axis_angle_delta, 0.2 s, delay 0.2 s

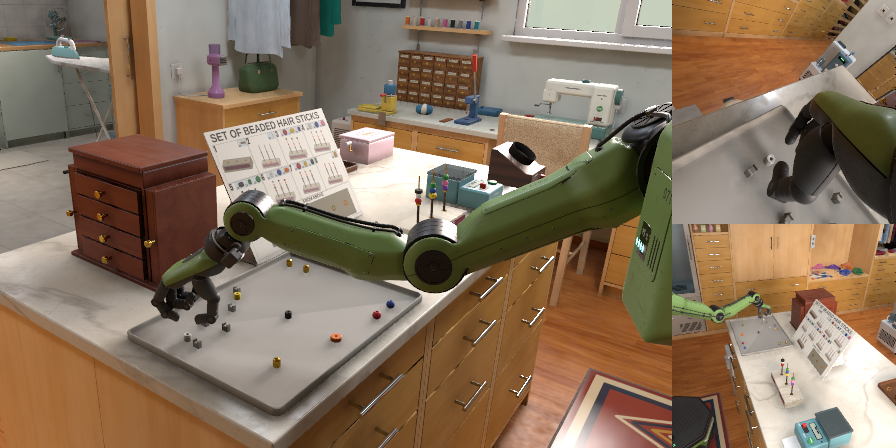R 745 -146 32, 0 0 -100, 100 2 0, 14, tips 18 26 106, 17 67 108, 6 43 74, -10 40 66. Base. Camera 358 660 551, 17 -92 -36, -98 -19 4

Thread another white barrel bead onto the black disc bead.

position: -0.1 0.5 -3.1; rotation: -0.01 0.11 0.99 0.5; gripper: 0.9; thumb: 0.0 0.2 -0.1; index: 0.1 -0.3 -0.2; middle: 0.0 0.0 -0.1; ring: 0.0 0.0 -0.1
base: 0.0 0.0 0.0
